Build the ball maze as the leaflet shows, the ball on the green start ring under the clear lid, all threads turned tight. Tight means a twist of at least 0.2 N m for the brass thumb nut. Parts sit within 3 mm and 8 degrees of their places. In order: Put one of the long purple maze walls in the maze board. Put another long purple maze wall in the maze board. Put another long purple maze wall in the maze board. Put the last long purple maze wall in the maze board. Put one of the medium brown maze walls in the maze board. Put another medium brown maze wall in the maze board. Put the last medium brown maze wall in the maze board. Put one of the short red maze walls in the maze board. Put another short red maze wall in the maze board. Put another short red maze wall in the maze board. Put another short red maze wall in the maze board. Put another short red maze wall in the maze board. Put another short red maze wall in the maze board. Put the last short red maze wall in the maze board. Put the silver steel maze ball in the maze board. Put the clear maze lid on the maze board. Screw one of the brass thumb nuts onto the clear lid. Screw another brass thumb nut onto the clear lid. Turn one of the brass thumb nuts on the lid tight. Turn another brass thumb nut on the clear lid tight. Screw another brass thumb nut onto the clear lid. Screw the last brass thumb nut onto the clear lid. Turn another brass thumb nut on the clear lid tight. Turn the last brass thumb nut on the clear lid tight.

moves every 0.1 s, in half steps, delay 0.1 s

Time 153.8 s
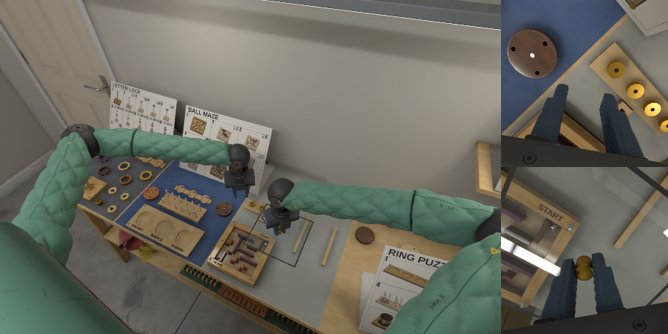C547 R511720376500600500595500531017e604613312 L488726423500600500598501520034e365648418

R377520478 L528522506500482500503
R395532481e435538574 L508512501500494498500
R419544484e444542560 L500504500502498498500
R457542491e465540536
R486530495 L502496498
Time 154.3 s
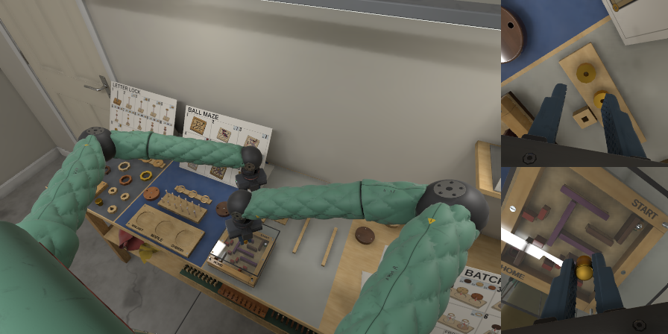C547 R484729372500600500595500531017e589620328 L493731424500600500595500532037e369650418

R500516496
R502504496
hold
hold
hold
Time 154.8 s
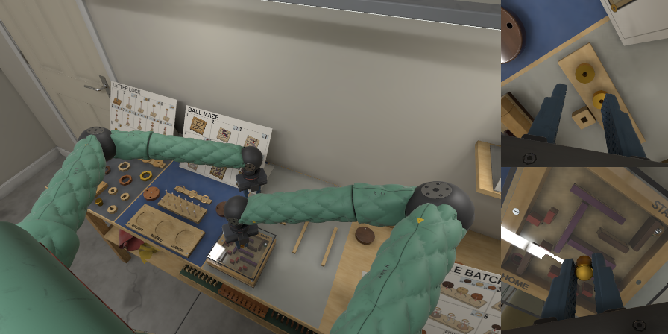C547 R484732372500600500595500531017e589622329 L493730424500600500595500532037e369650418

hold
L502496496
hold
L502496496
hold
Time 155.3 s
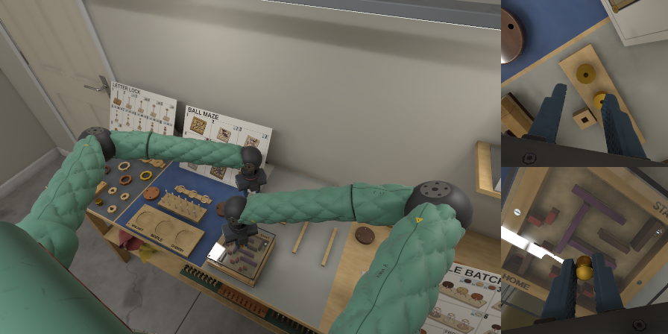C547 R484732372500600500595500531017e589622329 L493730424500600500595500532037e369650418

hold
R500500496 L502518496500502500500e516508501
R500504496500502500500 L502540496500504500500
R502506496 L500556502
R502504498 L499554508
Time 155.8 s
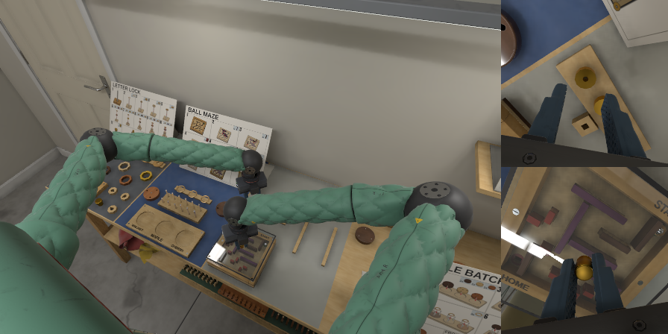C547 R484733372500600500595500530017e589623329 L493739425500600500595500530037e370653418

R500502498 L500544504
R500502496 L500532500
R500504496 L500514496
R500504496 L500506496
hold
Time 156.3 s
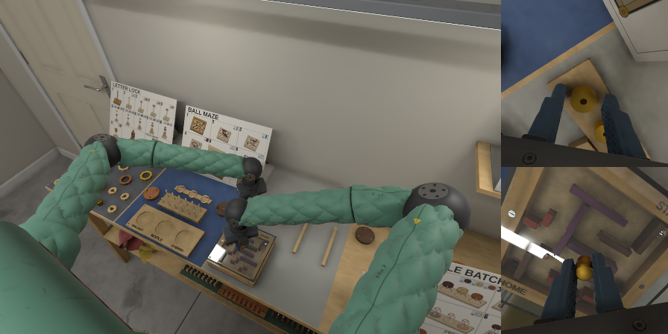C547 R484735372500600500595500530017e589624329 L493745425500600500595500530037e371657417

hold
hold
R500502496
R500510496
R500512498
R500508498
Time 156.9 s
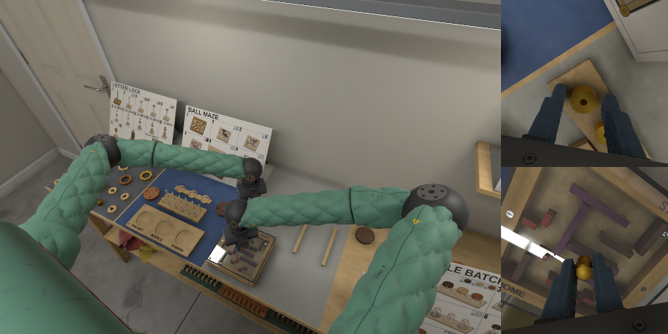C547 R484737372500600500595500530017e589626330 L493746425500600500595500530037e371657417

R500504498
R500502496
R502500498
hold
hold
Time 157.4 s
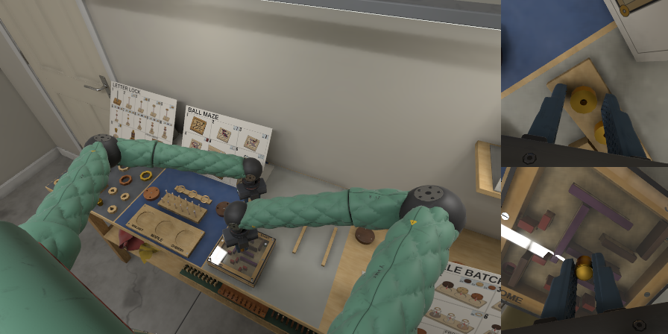C547 R484738372500600500595500530017e588627330 L493746425500600500595500530037e371657417

hold
R500498496500500500510 L500498498500500500463
hold
hold
hold
hold
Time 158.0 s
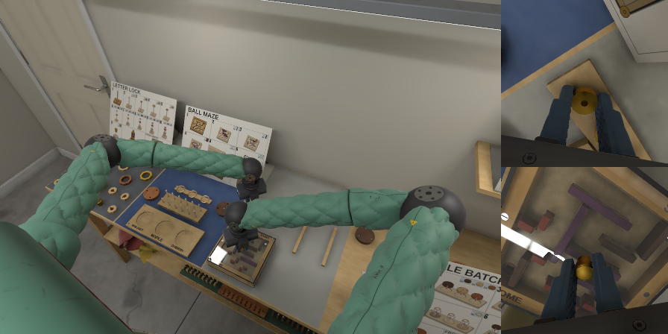C547 R484738372500600500595500530017e588627330 L493746426500600500595500530024e371657417

hold
hold
R500498498
R500490498 L500488496
R500474498 L500472496e510486505
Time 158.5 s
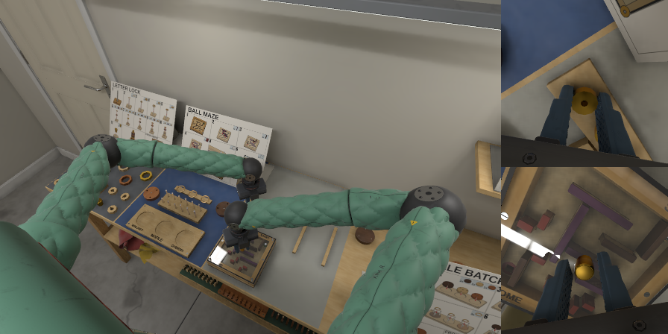C547 R484738372500600500595500530027e588627330 L493746425500600500595500530024e371657417

R508452495500502500500 L501444492
R523432488500506500500 L501414486
R548430475500514500500e545456453 L488404467500496500500
R577450465500524500500e563464432 L470416438500488502500
R599468457500530500497 L452438415500482502500
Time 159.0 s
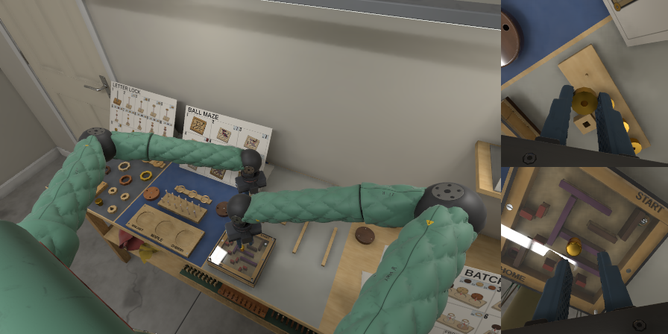C547 R493724368500600500598500520027e597616320 L490727419500600501594499534024e366648418

R603478453500530500500 L443464402498480502500e457496491
R605480455500530500500 L439478398498478500500e451500489
R603482457498530498500 L437486397500478500500e455506487
R603482455498530498500 L435494395500478500500e455508487
R603480455500532500500 L435498395498480502500
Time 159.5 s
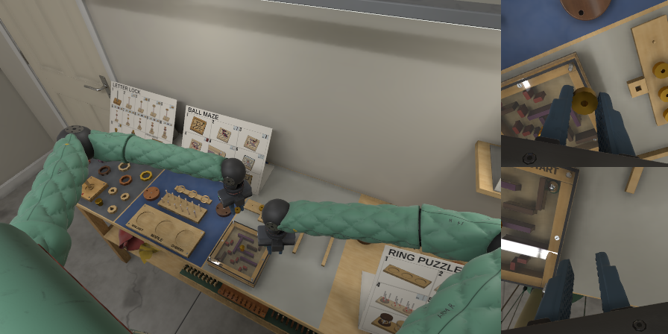C547 R518720358500600500600500496024e616613293 L476721396500600501587499549024e352647415

R599480457500530500500 L435502393498478502500
R589482460500526500500e539496404 L437506393498478500500
R568486469500520500500 L441510402500480500500
R546490479498514498500 L444514412500482500500e475516488
R523496490498508498500 L458516435498486502500
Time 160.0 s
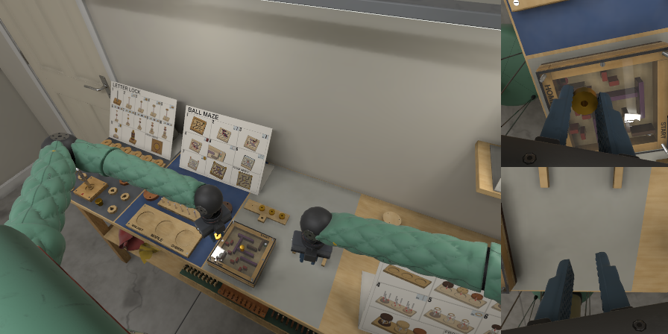C547 R541716348500600500596500472024e626612269 L459723368500600501575499566024e342652411

R508496497 L475518460498492502500
L487514481
L495506492500498500500
hold
hold
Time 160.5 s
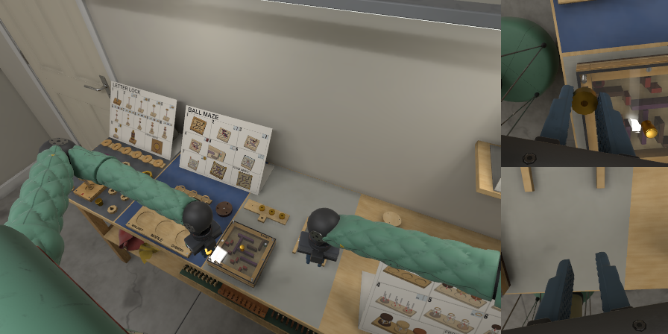C547 R542716347500600500596500471024e626612268 L456726363500600500572500569024e341654410

hold
hold
hold
R498498500 L498498500
hold
hold
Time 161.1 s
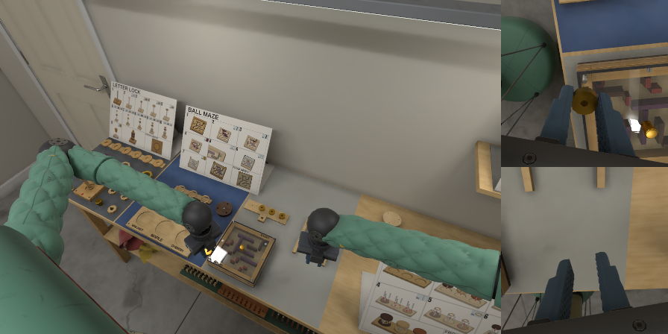C547 R542716348500600500596500471024e626612268 L455726363500600500573500569024e340654410

R498498498
hold
L500502498
L500518498
L500534498
L498538498
L498530498
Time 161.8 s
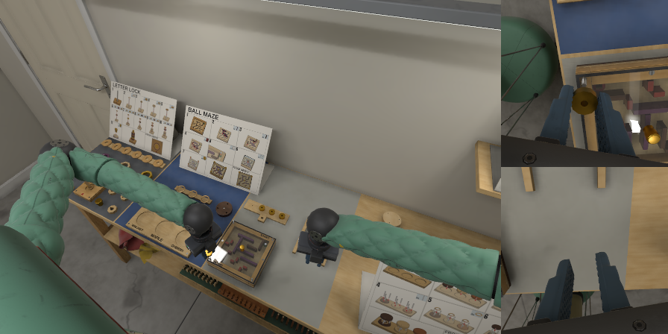C547 R542716348500600500596500471024e626612268 L455732363499600500573501569024e341657409

L500518498
L500510498
L500508498
L500510498
L500510498
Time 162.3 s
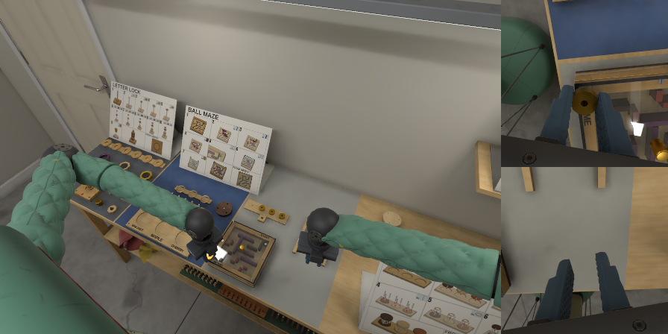C547 R542716348500600500596500471024e626612268 L455736363500600500573500569024e341659409

L498510498
L498506498
L500504498
hold
hold
R495500514500496500500
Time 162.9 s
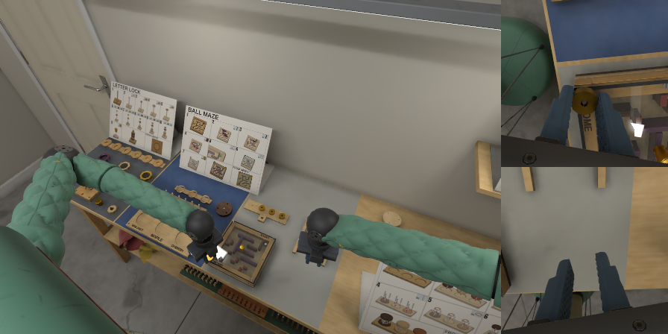C547 R541716348500600500596500471024e626612268 L455738363500600500573500569024e341660408

R490504533500490500500
R480510565500482500500
R472514590500476500504
R467514608500470500500e454510609
R464514614502468500507e446510613
